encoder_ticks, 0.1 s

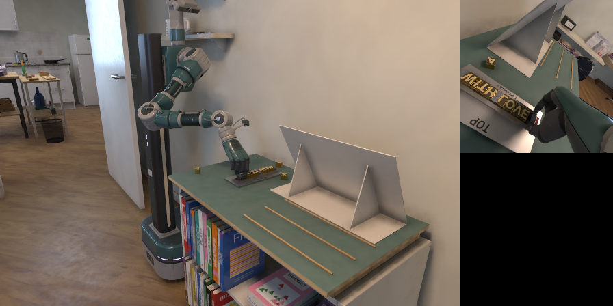R joints -52 7 71 114 34 -68 40, -6 -579 95, 5 11 -99, -2 -99 -11, 10, tips 16 30 124, 16 66 125, 7 45 63, -10 43 56, -22 42 51. Torso joints 653. Base. Camera -697 -1480 569, 55 77 -32, 81 -58 -1
1453,2126,2857,3342,2431,1270,2504,10,16,30,124,16,66,125,7,45,63,-10,43,56,-22,42,51,653,0,0,2048

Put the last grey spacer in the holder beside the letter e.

1464,2117,2849,3344,2401,1289,2508,0,17,41,121,17,55,122,7,44,63,-10,42,56,-21,42,51,653,0,0,2048
